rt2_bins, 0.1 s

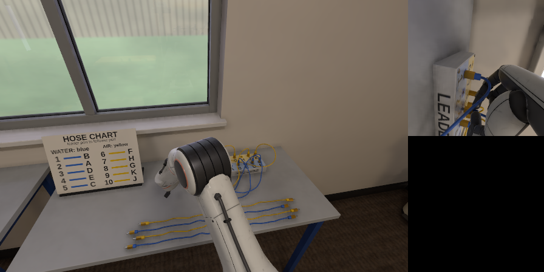R 779 30 71, 28 -82 -50, 96 29 6, 0, tips 22 52 155, 28 79 159, 9 64 89, -14 61 79, -32 59 72. Base. Camera 30 142 774, 82 -15 -56, -18 -98 0

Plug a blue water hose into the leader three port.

0 128 128 128 128 128 128 252 128 127 129 128 130 128 128 128 128 128 128 128 128 128 128 128 128 128
